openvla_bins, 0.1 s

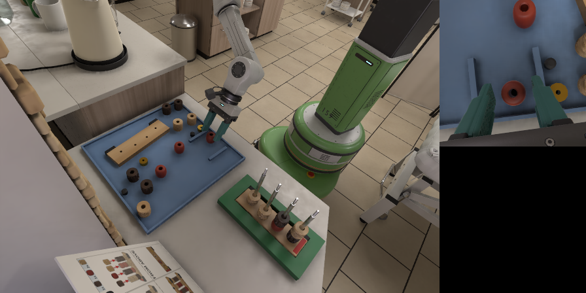R -28 -47 814, -45 80 41, -70 -60 39, 48. Base. Camera 1366, 11 -63 -77

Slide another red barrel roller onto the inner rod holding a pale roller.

128 129 130 128 128 128 131 128 128 128
